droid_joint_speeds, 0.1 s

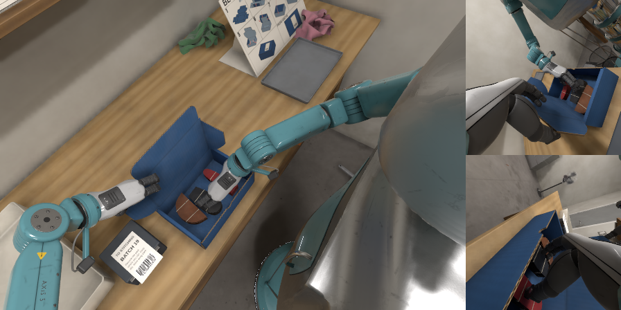R joints 32 25 -65 103 28 -46 -29, 413 2 893, 48 0 -88, 6 100 4, 74, tips 15 2 124, 22 92 125, 4 91 126. L joints 73 46 -79 86 -59 58 86, 492 145 1046, 28 -27 -92, 36 92 -16, 60, tips 15 -9 124, 21 -84 126, 4 -84 126. Torso joints 419. Base. Camera 145 181 1628, 34 -36 -87, -81 -58 -8

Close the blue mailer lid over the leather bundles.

[0.00, 0.00, 0.00, 0.00, 0.00, 0.00, 0.00, 0.38, 0.000, 0.000, 0.000, 0.000, 0.000, 0.000, 0.000, 0.000, 0.000, 0.04, 0.31, -0.22, 0.69, -0.53, -0.82, 1.02, 0.38, 0.000, 0.000, 0.000, 0.000, 0.000, 0.000, 0.000, 0.000, 0.000, 0.000, 0.000, 0.000, 0.00]
